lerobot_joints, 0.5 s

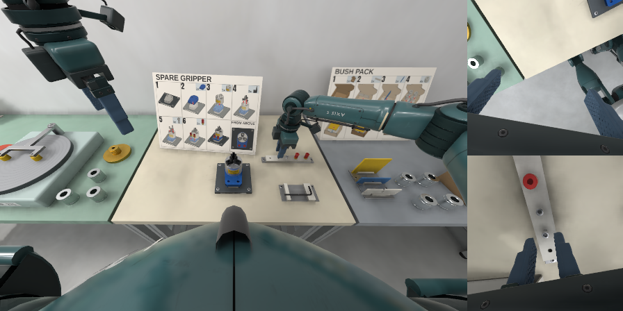R joints 86 34 -100 83 -92 77 -41, 527 -180 902, 1 1 -100, -100 0 -1, 24. L joints 123 56 -93 113 -63 106 19, 370 239 1174, 0 2 -100, -65 -76 -1, 110. Torso joints 419. Base. Head 0 48. Camera 108 0 1345, 67 0 -74, 0 -100 0
{"right_j1.pos": 86.3, "right_j2.pos": 34.5, "right_j3.pos": -99.8, "right_j4.pos": 82.8, "right_j5.pos": -91.8, "right_j6.pos": 77.2, "right_j7.pos": -41.3, "right_grip.pos": 22, "left_j1.pos": 122.9, "left_j2.pos": 56.0, "left_j3.pos": -93.1, "left_j4.pos": 112.5, "left_j5.pos": -63.5, "left_j6.pos": 105.9, "left_j7.pos": 19.0, "left_grip.pos": 100, "t1.pos": 418.9, "forward.pos": 0.0, "left.pos": 0.0, "turn_left.pos": 0.0, "pan.pos": 0.1, "tilt.pos": 48.0}

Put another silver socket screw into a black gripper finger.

{"right_j1.pos": 84.0, "right_j2.pos": 33.7, "right_j3.pos": -100.5, "right_j4.pos": 81.6, "right_j5.pos": -93.2, "right_j6.pos": 75.0, "right_j7.pos": -41.3, "right_grip.pos": 22, "left_j1.pos": 122.9, "left_j2.pos": 55.9, "left_j3.pos": -93.1, "left_j4.pos": 112.5, "left_j5.pos": -63.5, "left_j6.pos": 105.9, "left_j7.pos": 19.0, "left_grip.pos": 100, "t1.pos": 418.9, "forward.pos": 0.0, "left.pos": 0.0, "turn_left.pos": 0.0, "pan.pos": 0.2, "tilt.pos": 48.0}
